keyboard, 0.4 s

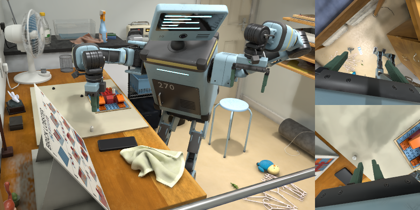R -236 547 1127, 0 100 1, 8 -1 100, 26. L 378 418 1107, 0 100 0, -91 0 41, 110. Base. Camera 645, 2 42 91, 100 -5 0

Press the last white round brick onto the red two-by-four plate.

R> a9 f31 s42 q1
